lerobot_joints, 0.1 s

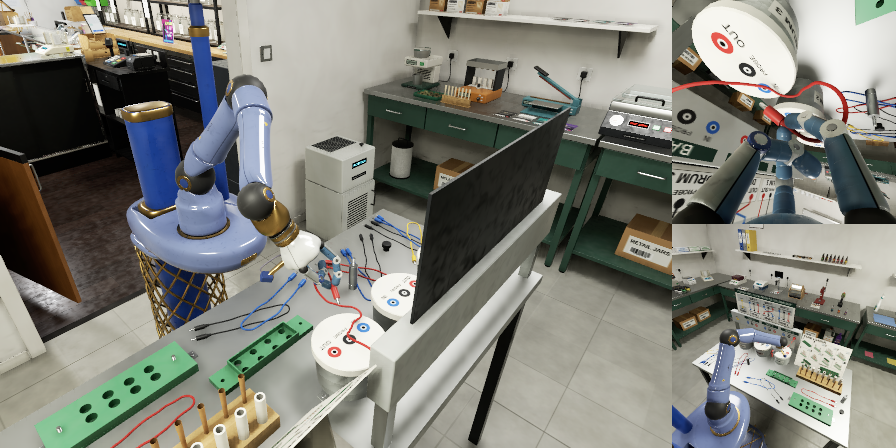R joints -21 36 -51 99 -108 -62 -5, 619 -27 206, 44 39 -81, -58 81 8, 16, tips 0 28 100, 9 4 144, -9 5 144. Torso joints 580. Base. Camera 1102 -564 794, -57 64 -51, 75 67 2
{"j1.pos": -21.4, "j2.pos": 35.7, "j3.pos": -51.1, "j4.pos": 98.8, "j5.pos": -107.7, "j6.pos": -62.5, "j7.pos": -4.7, "grip.pos": 11, "thumb_x.pos": 0.0, "thumb_y.pos": 28.2, "thumb_z.pos": 100.4, "index_x.pos": 9.0, "index_y.pos": 4.4, "index_z.pos": 144.5, "middle_x.pos": -8.5, "middle_y.pos": 5.1, "middle_z.pos": 144.3, "t1.pos": 580.0, "forward.pos": 0.0, "left.pos": 0.0, "turn_left.pos": 0.0}

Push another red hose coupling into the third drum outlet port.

{"j1.pos": -20.3, "j2.pos": 35.0, "j3.pos": -51.2, "j4.pos": 101.0, "j5.pos": -101.2, "j6.pos": -60.7, "j7.pos": 9.4, "grip.pos": 1, "thumb_x.pos": 0.0, "thumb_y.pos": 28.2, "thumb_z.pos": 100.4, "index_x.pos": -1.0, "index_y.pos": 4.2, "index_z.pos": 140.1, "middle_x.pos": 0.2, "middle_y.pos": 3.0, "middle_z.pos": 139.6, "t1.pos": 580.0, "forward.pos": 0.0, "left.pos": 0.0, "turn_left.pos": 0.0}
